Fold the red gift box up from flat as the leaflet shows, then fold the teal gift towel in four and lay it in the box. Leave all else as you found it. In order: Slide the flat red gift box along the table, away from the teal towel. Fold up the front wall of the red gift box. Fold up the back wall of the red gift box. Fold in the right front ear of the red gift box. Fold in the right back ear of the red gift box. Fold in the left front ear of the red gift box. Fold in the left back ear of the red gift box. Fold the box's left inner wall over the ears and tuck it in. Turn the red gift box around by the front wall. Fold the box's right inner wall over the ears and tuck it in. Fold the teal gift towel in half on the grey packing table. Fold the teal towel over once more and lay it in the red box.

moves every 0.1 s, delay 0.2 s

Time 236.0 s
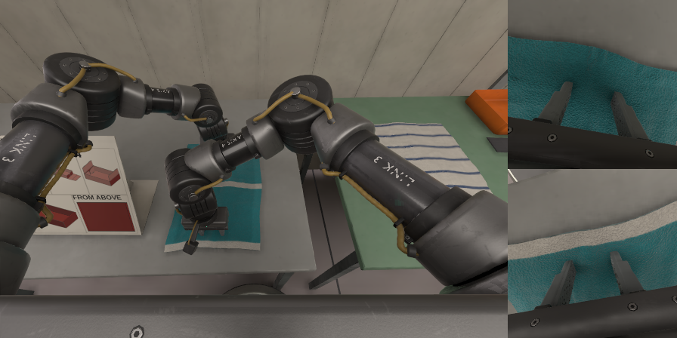C555 R471661304500600500400500500049e522564320 L472661378500595532600500500049e428560331 E500555

hold
hold
hold
R500503500500500500494 L499503500500500501496
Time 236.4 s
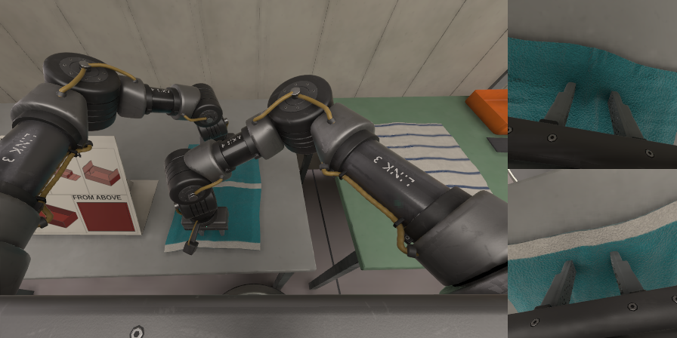C555 R471661304500600500400500500049e522564320 L472661378500595531600500500046e428560331 E500555

hold
R500503500500500500494
R501503501500500500497
hold
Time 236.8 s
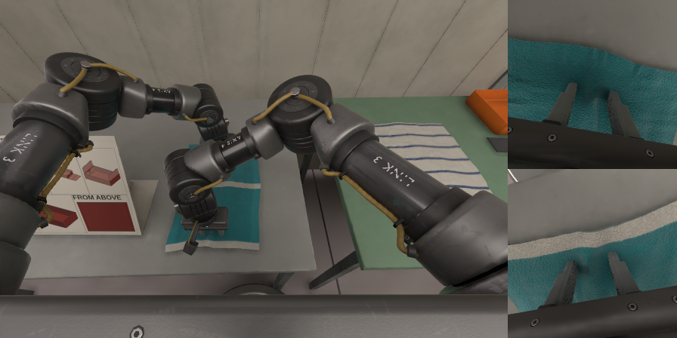C555 R471661304500600500400500500043e522564320 L472661378499595531600501500042e428560331 E500555

hold
R500503501499500500496 L499503500499500500494
hold
R500503500500500500497
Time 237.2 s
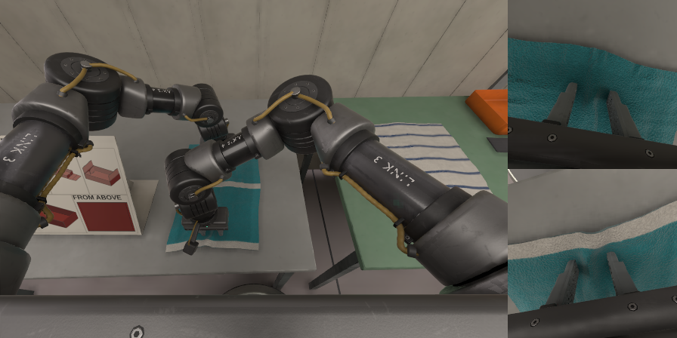C555 R471661304500600500400500500037e522564320 L472661378499595531600501500042e428560331 E500555

L499503500500499500497
hold
hold
hold
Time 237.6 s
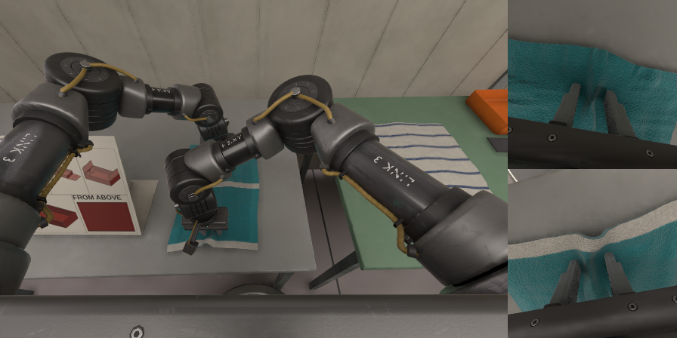C555 R471661304500600500400500500034e522564320 L472661378499595531600500501034e428560331 E500555

R500503500499500500496 L499503500500500500496
hold
hold
R500503500500500500500
R500503500500500500494 L499503501499500500494
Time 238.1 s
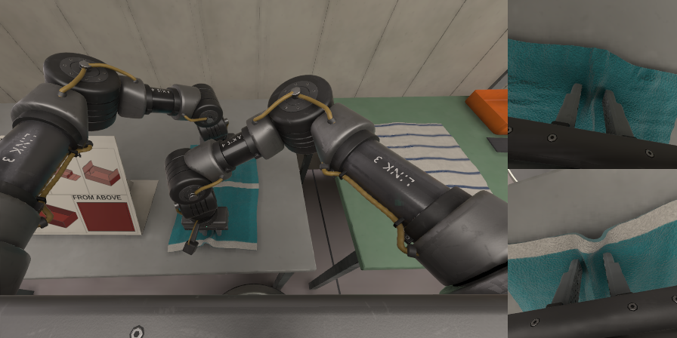C555 R471661304500600500400500500031e522564320 L472661378500595531600500501030e428560331 E500555

hold
R501503501500500500497
hold
R500503501500500500496 L500503500500500501494
